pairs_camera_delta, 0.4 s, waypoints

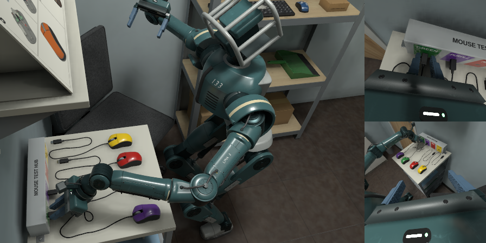R -139 -342 1302, -38 91 -14, -92 -36 13, 110. L -394 277 1085, -77 56 31, -26 -72 65, 25. Base. Camera 1051, 10 -69 -72

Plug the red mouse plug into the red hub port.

L: position x=+8 y=-31 z=-2 | base forward=+0 left=+0 turn_left=+0.0
